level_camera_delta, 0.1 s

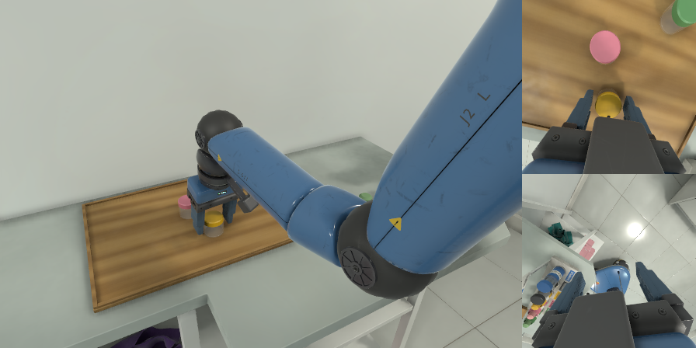R 664 270 692, 0 100 0, 97 0 -24, 94. L -95 441 558, -13 97 21, 84 0 55, 56. Base. Camera 475, 0 51 86, 100 -1 0

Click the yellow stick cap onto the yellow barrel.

R500500500 L500500500500500500481 B500500500
